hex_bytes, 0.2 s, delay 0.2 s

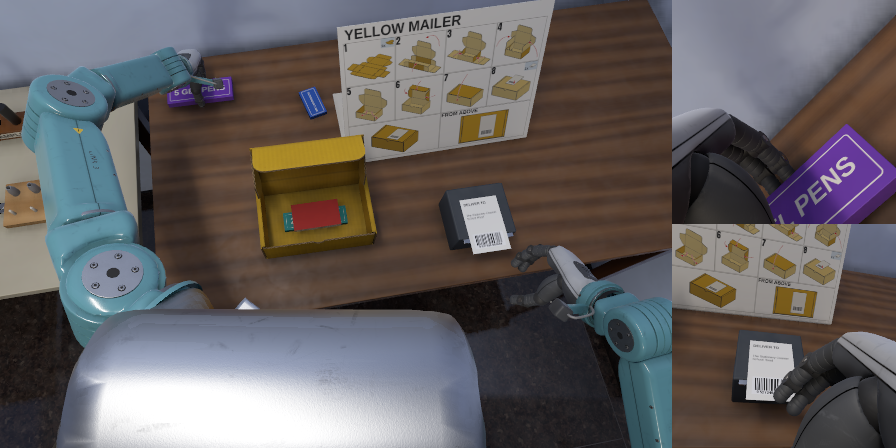R 310 762 174, -44 90 -2, 27 15 95, 48, tips 15 15 125, 21 79 125, 4 78 125. L -307 928 671, 0 100 0, 12 0 -99, 51, tips 15 -6 124, 21 -72 125, 4 -72 125. Base. Camera 1736, 1 94 34, 100 -1 0

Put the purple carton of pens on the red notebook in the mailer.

8008008008008008007E98008008008008008008008008008D18DD62D72983184CA0F800800800800800800800800800800800800
